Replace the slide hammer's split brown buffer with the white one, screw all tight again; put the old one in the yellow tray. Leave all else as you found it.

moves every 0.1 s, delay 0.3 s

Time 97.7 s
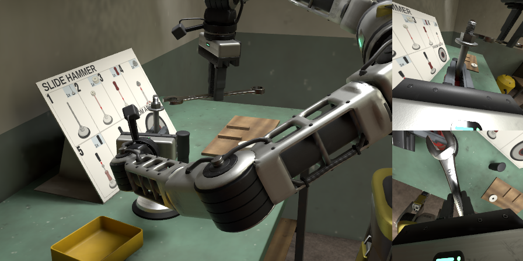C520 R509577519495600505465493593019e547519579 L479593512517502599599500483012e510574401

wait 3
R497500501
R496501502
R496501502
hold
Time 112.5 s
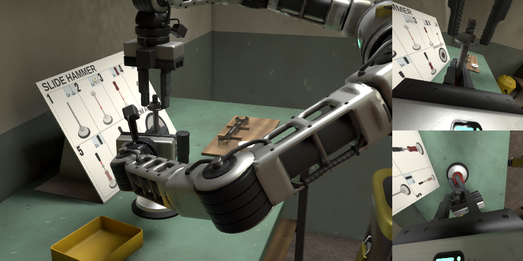C520 R478577504500600500592500461034e531522553 L479593512516501599599500484012e510574401

R499500500500488499500
R498499500500467499500
R498498500500452500500
R498498500500448500500
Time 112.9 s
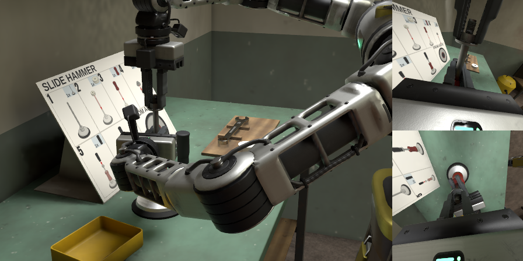C520 R478577505499600500592501461018e531522553 L479593512516501599599500484012e510574401

R498497500500447500500
R498497500500447500500
R498497500500448500500
R498497500500448500500
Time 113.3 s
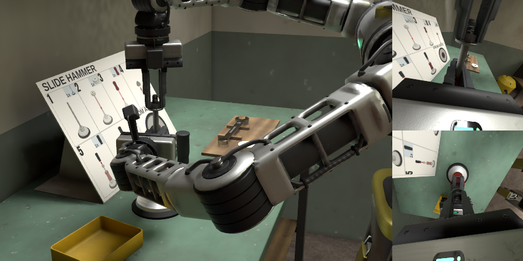C520 R478577505500600500597500524018e531524553 L479593512516501599599500484012e510574401

R498497500500447500500
R498497500500447500500
R498497500499447500500
R498497500499447500500
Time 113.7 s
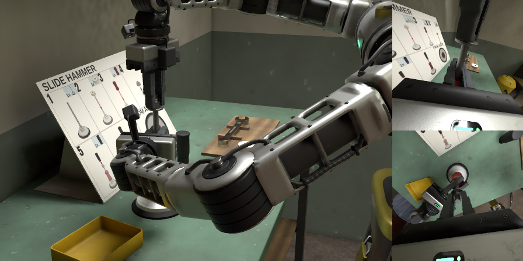C520 R478577505500600500550500586018e530526553 L479593512516501599599500484012e510574401

R498497500500448500500
R498497500500448500500
R498497500500447500500
R498497500500447500500e501497500
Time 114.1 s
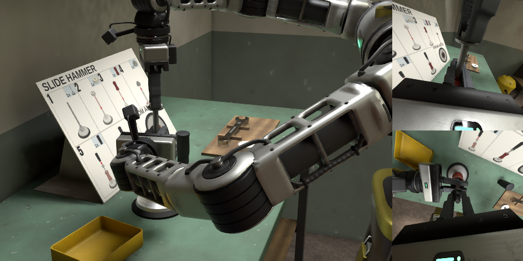C520 R478577505501600500462500593018e530528553 L479593512516501599599500484012e510574401

R498497500500447500500
R498497500500448500500
R498497500499448500500
R498498500499447500500
